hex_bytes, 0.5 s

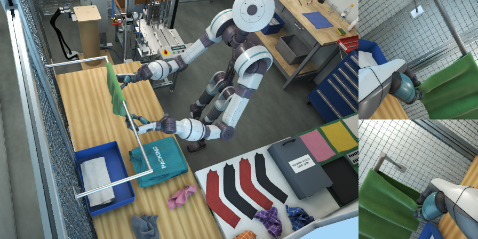R -147 1298 1038, -22 -4 -97, -97 8 22, 0, tips 21 50 154, 29 67 156, 3 61 155. L -55 1305 843, -84 -4 54, 54 -8 84, 0, tips 22 -44 154, 30 -62 155, 8 -60 155. Base. Camera 1669, 16 82 55, 98 -19 0

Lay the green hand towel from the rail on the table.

91660C6827ED7AE884FFF80080080080080080080080080091B9846CC7F97A7773FFF800800800800800800800800800800800800
